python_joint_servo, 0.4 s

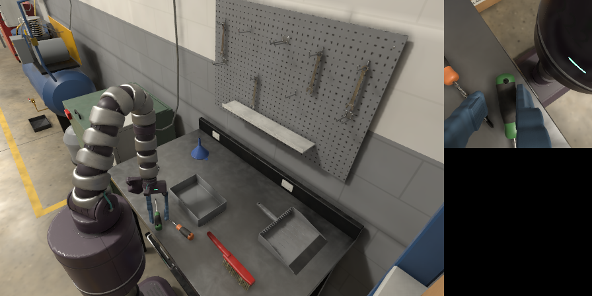R joints -26 14 0 37 -43 6 4, 239 21 41, -23 -35 -91, -90 43 7, 48. Torso joints 341. Camera -38 -758 1083, 52 59 -62, 76 -65 2
arm.servo_j([-0.451, 0.241, 0.002, 0.638, -0.743, 0.107, 0.065])
arm.gripper.move(0.048)
torso.move(0.341)

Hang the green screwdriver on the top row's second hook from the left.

arm.servo_j([-0.450, 0.254, -0.003, 0.633, -0.742, 0.103, 0.069])
arm.gripper.move(0.043)
